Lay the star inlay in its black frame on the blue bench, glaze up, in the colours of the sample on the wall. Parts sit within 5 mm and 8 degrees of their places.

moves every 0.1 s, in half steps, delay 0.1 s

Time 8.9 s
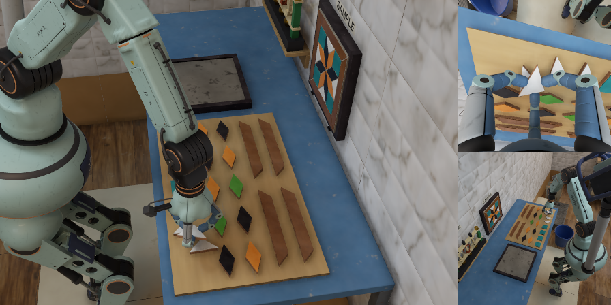C544 R486740437501600499518501598024t500480632i518510632m483510632e446611474

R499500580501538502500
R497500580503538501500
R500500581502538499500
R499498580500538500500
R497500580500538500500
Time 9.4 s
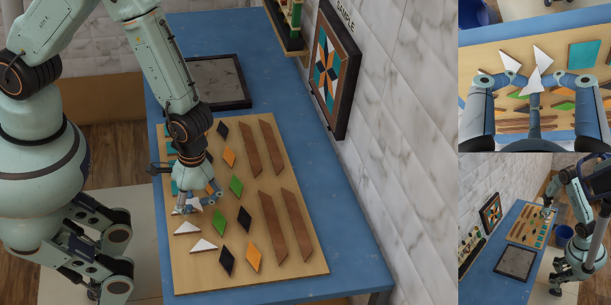C544 R486740459501600499551501586024t500480632i518510632m483510632e446606485

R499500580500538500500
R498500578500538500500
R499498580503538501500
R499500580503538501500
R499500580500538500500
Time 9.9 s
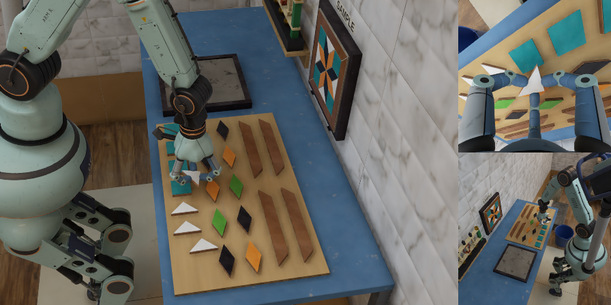C544 R486740480500600499578501562024t500480632i518510632m483510632e445603496

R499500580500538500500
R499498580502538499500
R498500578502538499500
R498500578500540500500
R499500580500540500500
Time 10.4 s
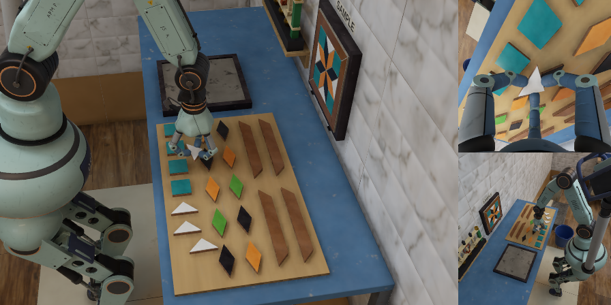C544 R485740502500600498595500531024t500480632i518510632m483510632e444602506

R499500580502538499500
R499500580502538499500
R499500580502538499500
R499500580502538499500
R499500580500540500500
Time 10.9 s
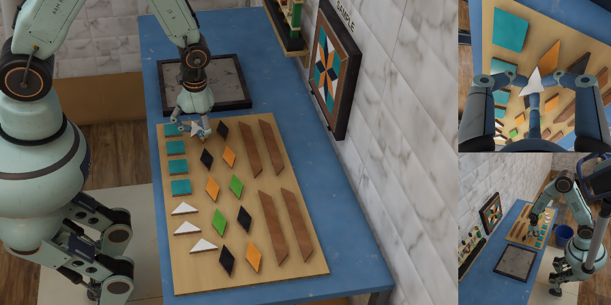C544 R485740524500600498600500495024t500480632i518510632m483510632e443602515

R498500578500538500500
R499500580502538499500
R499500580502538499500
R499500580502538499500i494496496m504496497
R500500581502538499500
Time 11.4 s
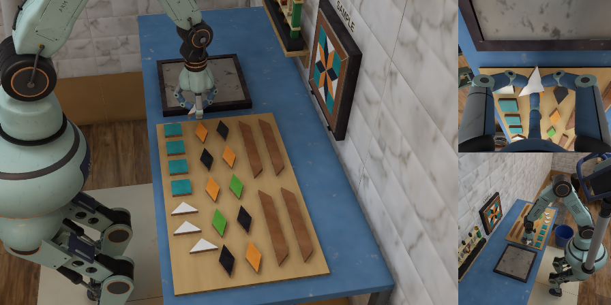C544 R485740546500600498592499461024t500480632i518510632m483510632e443604525

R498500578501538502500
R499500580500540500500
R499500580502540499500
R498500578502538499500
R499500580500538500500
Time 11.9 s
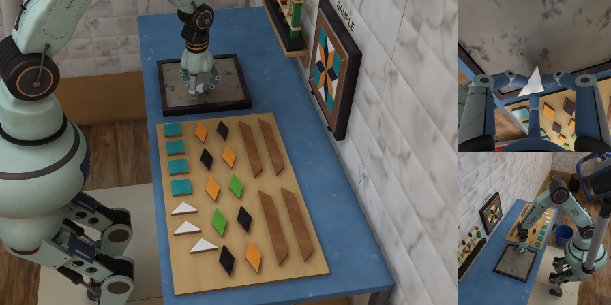C544 R485740568500600499572499430024t500480632i517510632m483509632e444608535

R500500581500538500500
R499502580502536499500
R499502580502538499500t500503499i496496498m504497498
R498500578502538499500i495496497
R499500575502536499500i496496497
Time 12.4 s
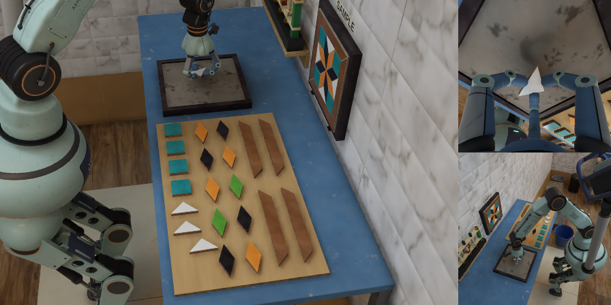C544 R484740589500600499543499410024t500480632i517510632m483509632e444613546

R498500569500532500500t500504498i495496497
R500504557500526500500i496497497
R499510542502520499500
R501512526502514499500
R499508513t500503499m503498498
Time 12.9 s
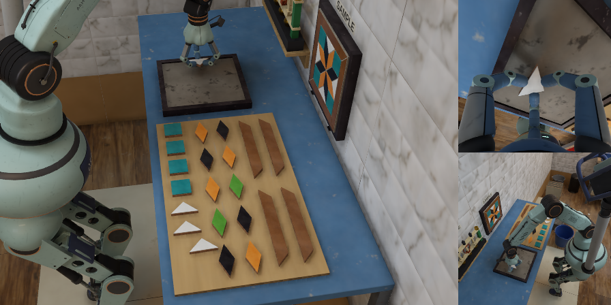C544 R484742605500600499519500402024t500480632i518510632m483509632e444620555

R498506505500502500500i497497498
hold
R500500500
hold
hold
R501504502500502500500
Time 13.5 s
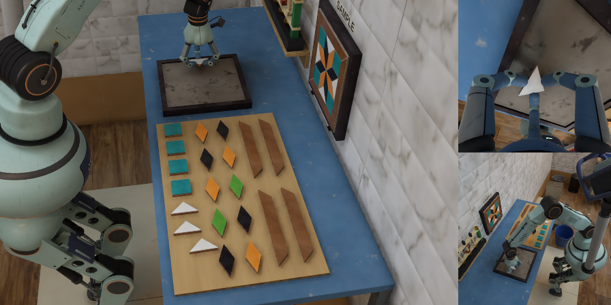C544 R484742606500600500517500401024t500479633i518510632m483510632e444621556

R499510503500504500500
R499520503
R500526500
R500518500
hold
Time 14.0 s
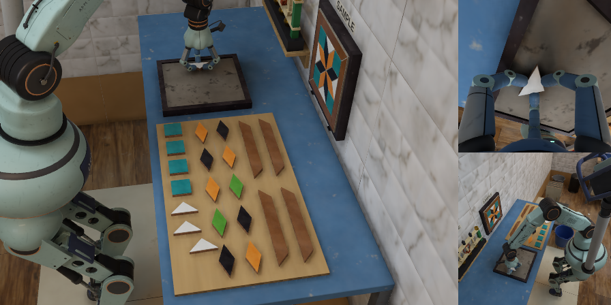C544 R484747606500600499515499401024t500479633i518510632m483510632e446624558

R500500500
hold
Rt500502499i498498499m502498499
Rt500501500i499499500m501499500
Rt500499500i501501500m499501500
Rt500497500i503502500m497502500
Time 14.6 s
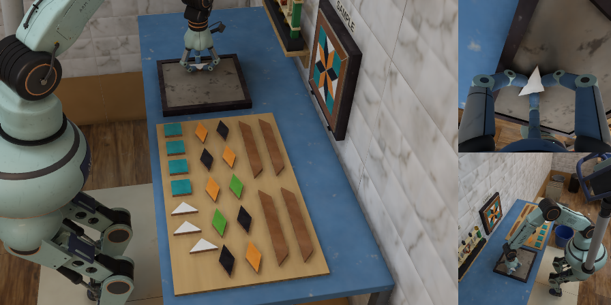C544 R484747606500600500515500401025t500479633i518510632m482510632e446624558

Rt500495500i505503500m495503500
hold
Rt500497500
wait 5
R500498500
R500490500
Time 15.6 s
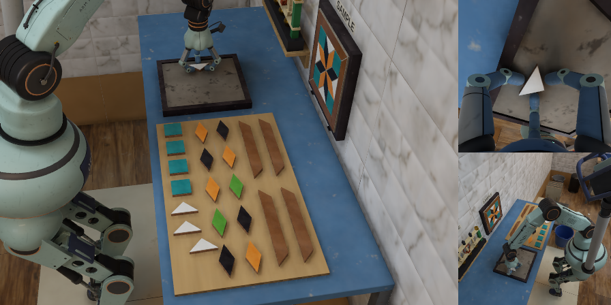C544 R484747606500600500515500401036t500474633i523513633m477513633e446624558

R499482498
R500476480500498500500
R500472461500494500500
R502476436500488500500
R501484416500486500500
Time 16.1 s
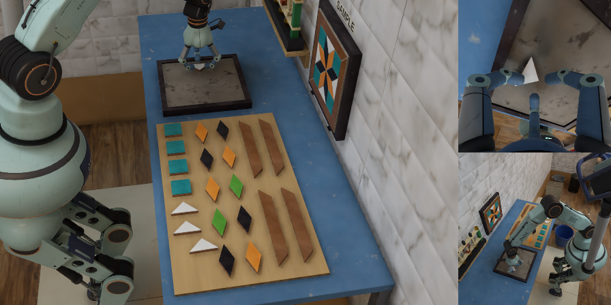C544 R484742602500600500517500402037t500474633i523513633m477513633e444619554

R500492403500484500500
R500498399498482501500
R501500396498482501500
R500500399500482500500
R500500399500482500500
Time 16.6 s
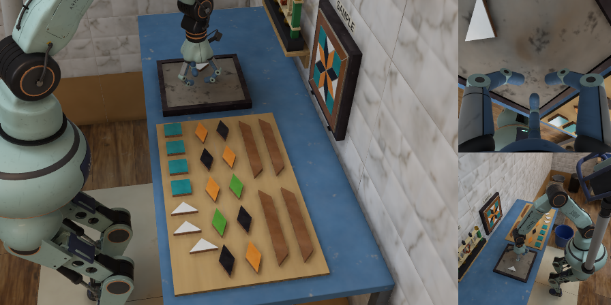C544 R484740577500600500532500405037t500474633i523513633m477513633e444610541

R500500399498482501500
R501498396498482501500
R501498396498482501500
R499500397500482500500
R500500399499482498500
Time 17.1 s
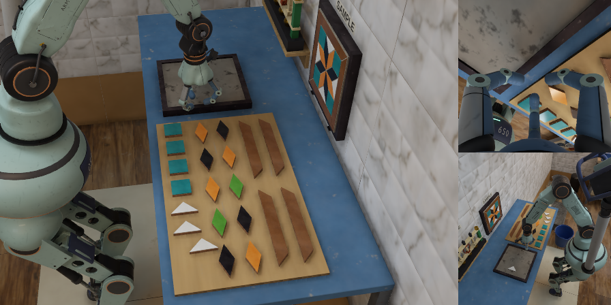C544 R484740549500600500548500412037t500474633i523513633m477513633e443604527

R501500401497482499500
R502500398498482501500
R501500396498482501500
R500500399498482501500
R500500399499482498500
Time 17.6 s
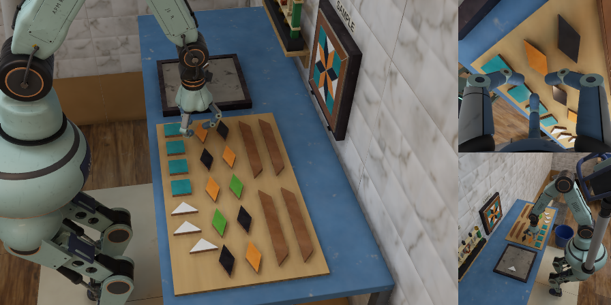C544 R484740521500600500562500421037t500474633i523513633m477513633e443602515

R500500399499482498500
R500500399498482501500
R501500396498482501500
R503500400498482501500
R502500398498482501500
